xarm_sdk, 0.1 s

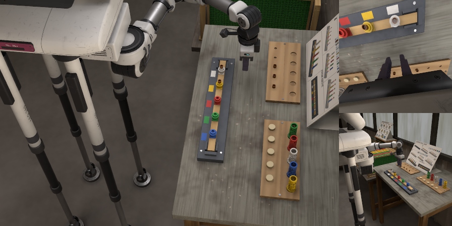R 634 142 978, -1 -1 -100, -6 100 -1, 24. Base. Camera 683 -1177 2352, -16 60 -78, 98 18 -7
arm.set_servo_cartesian([633.7, 141.8, 978.5, -179.6, -0.5, -176.6])
arm.set_gripper_position(188)
base.move(0.0, 0.0, 0.0)

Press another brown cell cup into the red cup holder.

arm.set_servo_cartesian([677.7, 173.9, 975.5, -180.0, -0.3, -177.6])
